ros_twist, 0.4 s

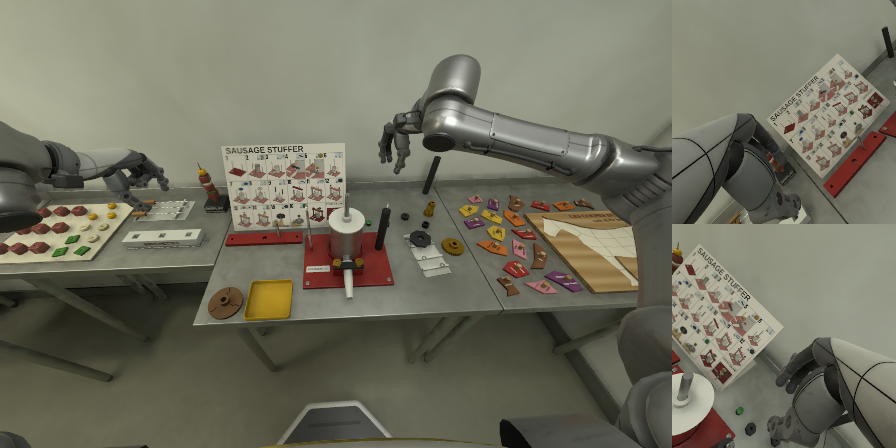R 655 -178 317, 2 0 -100, 97 25 2, 38, tips 14 23 134, 25 78 136, 6 78 135, -11 44 71. L 551 378 316, 18 -5 -98, -95 26 -18, 26, tips 14 -22 134, 17 -80 135, 6 -47 80, -11 -43 71. Base. Head -3 46. Camera 132 -4 638, 69 -4 -72, -5 -100 0

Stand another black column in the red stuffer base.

right_twist: {linear: {x: 0.012, y: 0.001, z: -0.007}, angular: {x: 0.00, y: 0.01, z: 0.00}}
right_gripper: {position: 0.038}
right_thumb: {thumb_x: 0.000, thumb_y: 0.000, thumb_z: 0.000}
right_index: {index_x: 0.000, index_y: 0.000, index_z: 0.000}
right_middle: {middle_x: 0.000, middle_y: 0.000, middle_z: 0.000}
right_ring: {ring_x: 0.000, ring_y: 0.000, ring_z: 0.000}
left_twist: {linear: {x: 0.012, y: 0.001, z: -0.006}, angular: {x: 0.00, y: 0.01, z: 0.00}}
left_gripper: {position: 0.026}
left_thumb: {thumb_x: 0.000, thumb_y: 0.000, thumb_z: 0.000}
left_index: {index_x: 0.000, index_y: 0.000, index_z: 0.000}
left_middle: {middle_x: 0.000, middle_y: 0.000, middle_z: 0.000}
left_ring: {ring_x: 0.000, ring_y: 0.000, ring_z: 0.000}
cmd_vel: {linear: {x: 0.000, y: 0.000}, angular: {z: -0.001}}
head: {pan: 0.00, tilt: 0.00}
